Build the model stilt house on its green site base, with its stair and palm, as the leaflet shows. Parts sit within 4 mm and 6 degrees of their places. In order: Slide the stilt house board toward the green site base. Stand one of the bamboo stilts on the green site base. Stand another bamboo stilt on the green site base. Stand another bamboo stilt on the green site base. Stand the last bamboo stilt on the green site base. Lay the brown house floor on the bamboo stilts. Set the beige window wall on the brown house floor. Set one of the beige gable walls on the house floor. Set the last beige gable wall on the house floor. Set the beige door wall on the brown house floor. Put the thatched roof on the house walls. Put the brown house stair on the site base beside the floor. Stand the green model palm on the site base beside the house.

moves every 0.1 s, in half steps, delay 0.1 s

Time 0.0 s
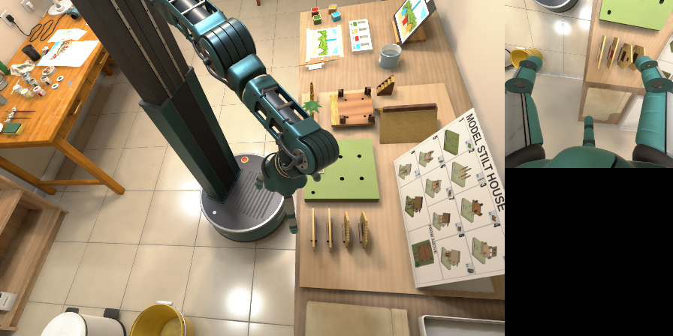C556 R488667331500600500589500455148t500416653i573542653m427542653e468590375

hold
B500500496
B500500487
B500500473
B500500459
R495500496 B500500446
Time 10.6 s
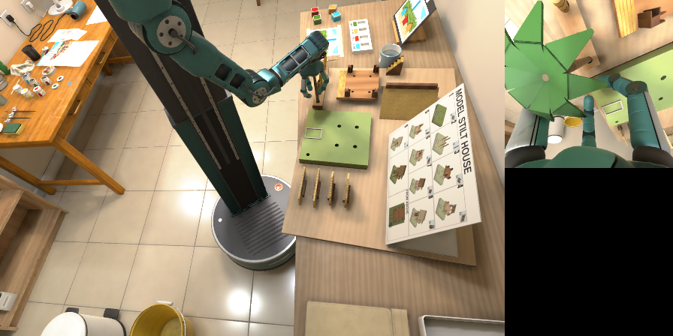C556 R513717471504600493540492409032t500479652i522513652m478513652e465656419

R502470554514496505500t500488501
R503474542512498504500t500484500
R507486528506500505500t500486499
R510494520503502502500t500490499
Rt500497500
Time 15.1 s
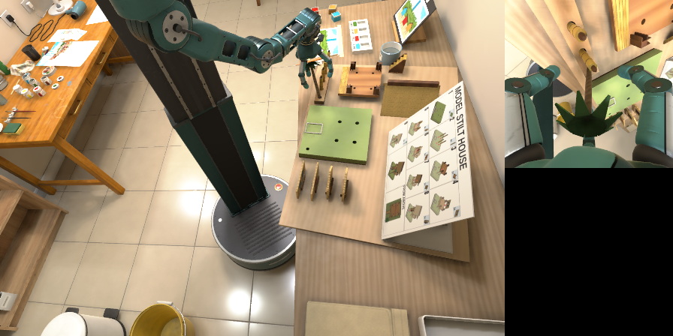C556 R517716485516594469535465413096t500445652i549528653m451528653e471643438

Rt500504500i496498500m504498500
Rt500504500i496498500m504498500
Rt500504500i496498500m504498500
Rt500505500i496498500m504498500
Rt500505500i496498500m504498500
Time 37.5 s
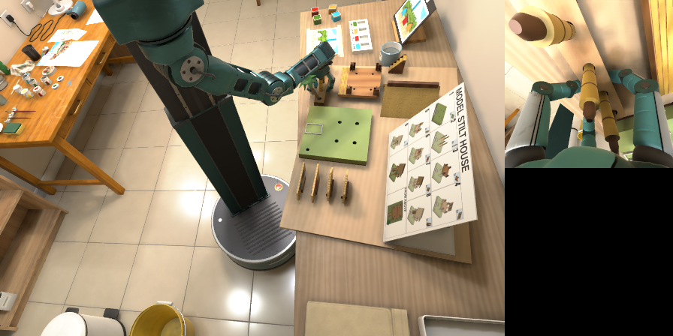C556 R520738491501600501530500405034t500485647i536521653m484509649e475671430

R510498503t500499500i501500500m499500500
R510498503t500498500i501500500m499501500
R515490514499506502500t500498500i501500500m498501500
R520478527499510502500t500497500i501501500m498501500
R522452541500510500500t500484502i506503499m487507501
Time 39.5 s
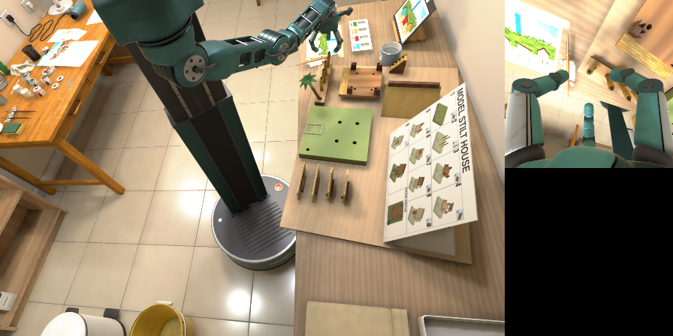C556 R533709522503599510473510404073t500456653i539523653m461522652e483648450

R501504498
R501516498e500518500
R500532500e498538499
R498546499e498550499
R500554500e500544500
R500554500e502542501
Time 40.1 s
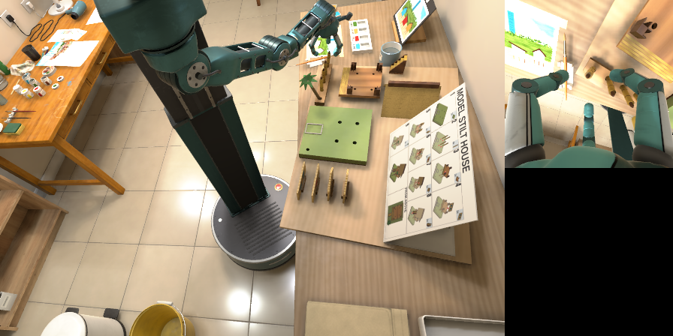C556 R533716522503599510474510404073t500456653i539523653m461522652e483657450

R500548500e500542500
R500540500e500542500
R500540500e500542500
R500536500e500544500
R500526500e498542499
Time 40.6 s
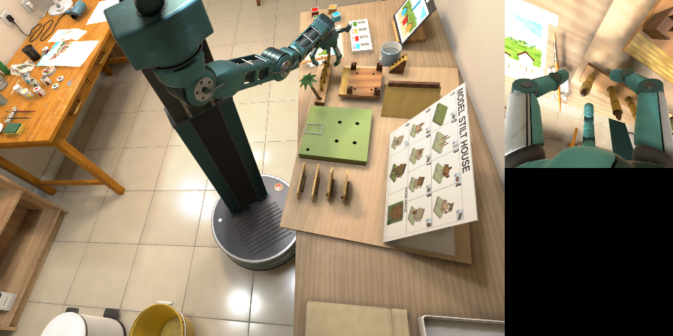C556 R533729522503599510474510404073t500456653i539523653m461522652e483668450

R500510500
hold
hold
hold
hold
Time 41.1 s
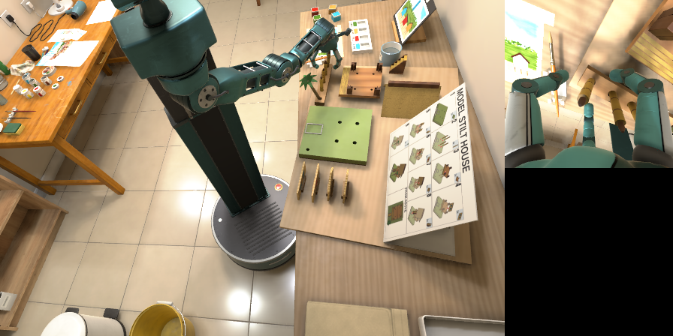C556 R533731522503599510474510404073t500456653i539523653m461522652e483670450

R500518497
R499534494
R500538493
R502530494500502500500
R501518498
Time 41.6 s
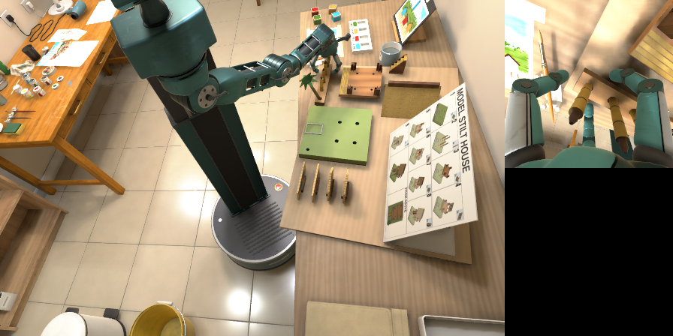C556 R533737520503599510473510404073t500456653i539523653m461522652e483670450

R500506500
hold
Ri499500500
Rt500503500i497499500m502499500
Rt500509500i493496500m507496500
Rt500512500i490494500m510494500
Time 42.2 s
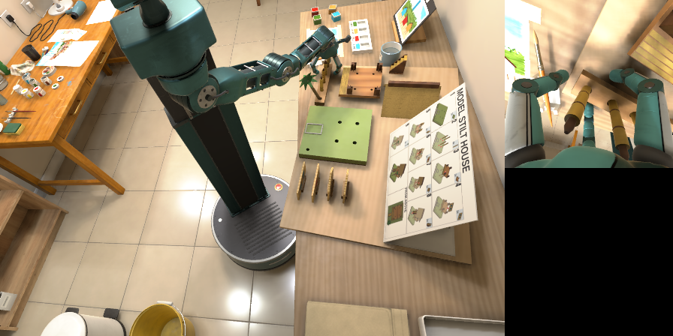C556 R533738520503599510473510404071t500458653i539522652m461522652e483670450

Rt500513500i490494500m510494500
Rt500513500i489494500m511494500
Rt500506500i489494500m510494500
Rt500505498i494497498m505497498
Rt500515492i483490491m518490491
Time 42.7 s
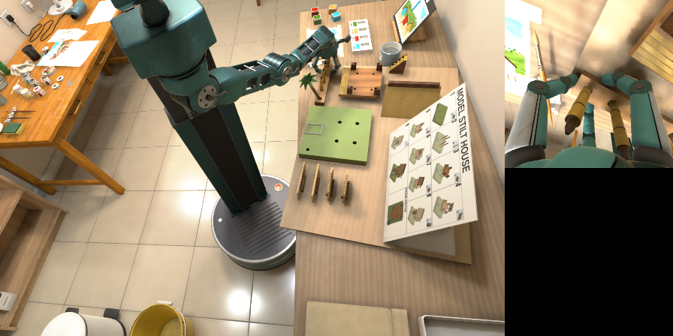C556 R533738521503599510473510404044t500472653i527515653m473516653e483670450

Rt500526486i471483482m530483482
Rt500528485i469482480m532481480
hold
R496500495t500526487m531482481
R496498492i470482482
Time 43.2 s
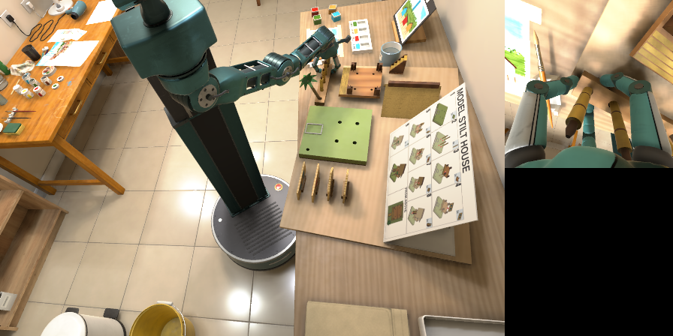C556 R533738521503599510473510404039t500474651i525514651m475514651e483670450

R494500488500498500500
R490500483
R485500476500498500500
R481500468499496502500
R479500462
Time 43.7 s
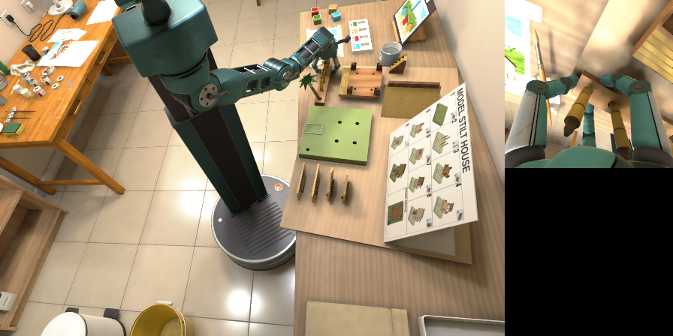C556 R533738520504599511474512404040t500473652i525514651m475514651e481676447

R476500455496496502500
R477500453497496500500
R481500458
R486500465499496502500
R490500467
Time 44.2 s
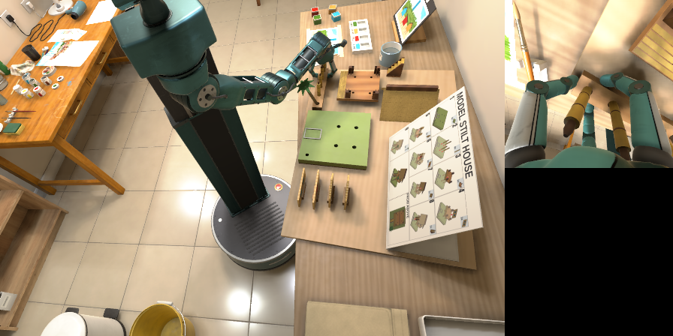C556 R528738514503599511476512404040t500473652i525514651m475514651e477685441

R491500468497496500500
R490500467
R491500468
R494500471
R496500475
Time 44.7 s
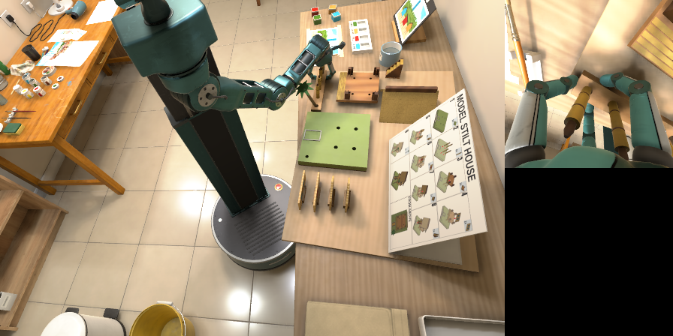C556 R526738512503599511478512403040t500473652i525514651m475514651e476688439

hold
hold
hold
hold
hold
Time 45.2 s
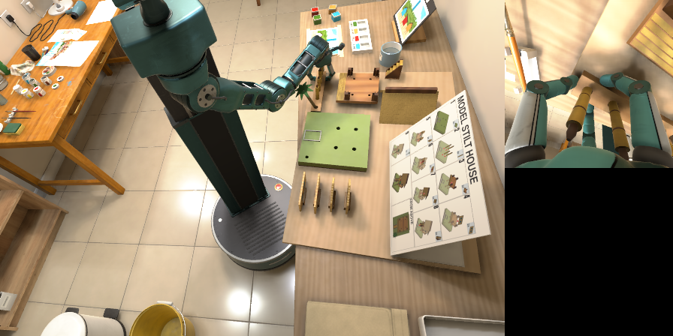C556 R526738510502599511478511403040t500474652i525514651m475515651e475688438

Re499492494
Re499482494
R504502488e499472494
Re501468496
Re501464496
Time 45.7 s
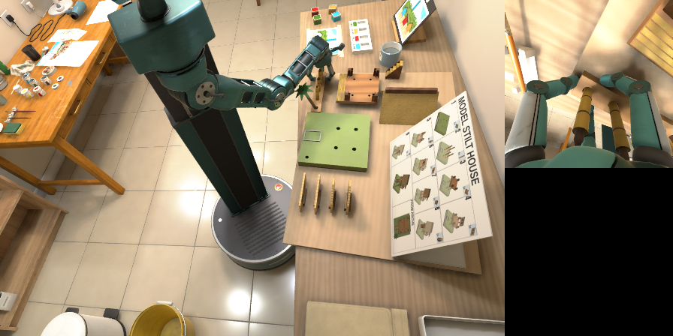C556 R526738509502599511478511403040t500474651i525514651m475515651e475683438

Re501462498
Re501458498
Re503456500
R503500492e504458501
Re504462501
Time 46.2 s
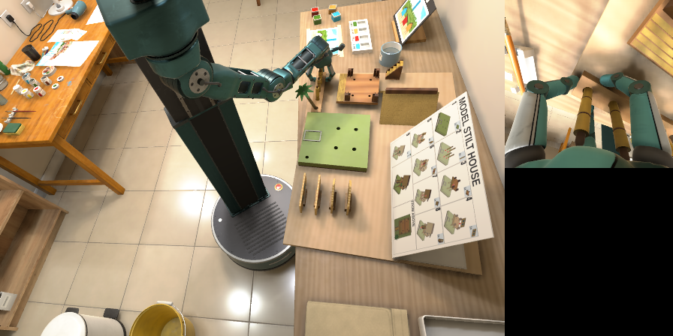C556 R526738509502599510478511403039t500474651i525514651m475515651e475674438

Re504468501
Ri469483481e504474501
R502498494
hold
hold
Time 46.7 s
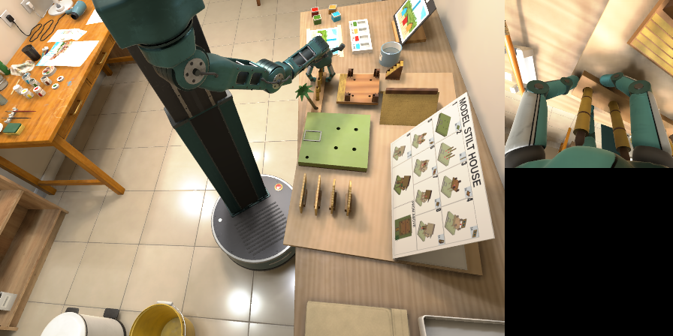C556 R526738509502599510478510403039t500474651i525514651m475515651e476666439

R496498479500498500500
R486498462500496500500
R474500441500492500500
R465500419497490500500
R464500411497490500500
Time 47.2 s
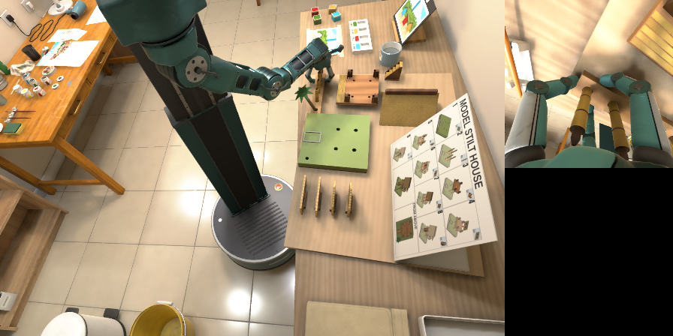C556 R523738504502599512482512402040t500473652i525514651m475514651e470676431

R469500417497492500500
R477500433497492500500
R486500452
hold
R500500487
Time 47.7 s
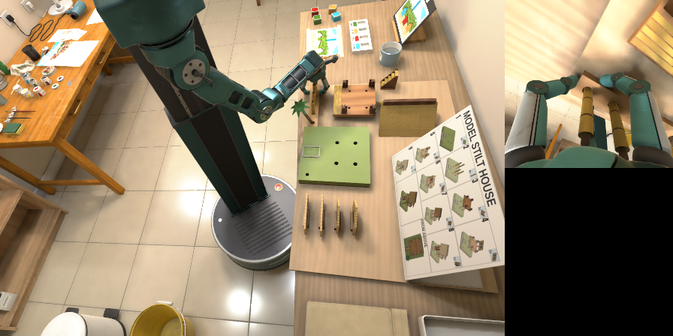C556 R517738491501599511486511402040t500474652i525514651m475514651e464683422

hold
hold
hold
hold
R495498474500496500500
